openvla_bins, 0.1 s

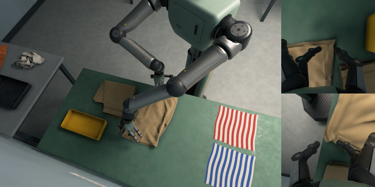R 140 -74 1372, 12 40 91, -1 92 -40, 45, tips 0 -32 145, 23 103 129, 0 31 146, -23 103 129. L -99 262 1238, -13 66 74, -87 -44 24, 36, tips 0 28 145, 23 -102 129, 0 -26 146, -23 -102 129. Base. Camera 1280, -10 -47 -88

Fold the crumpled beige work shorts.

127 126 125 125 122 116 91 128 128 128 128 128 128 128 128 128 128 128 128 130 124 123 129 125 123 73 128 128 128 128 128 128 128 128 128 128 128 128 128 128 128
